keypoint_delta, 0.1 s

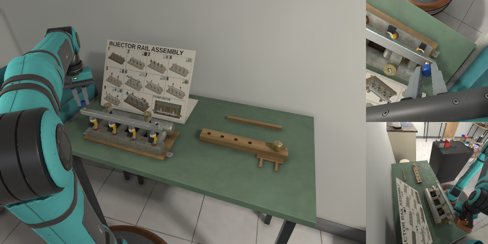R -380 506 766, 0 100 -1, -93 0 -36, 17. Camera 671, -2 62 78, 100 3 0

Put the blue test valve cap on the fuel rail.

R500509500484500494515500505
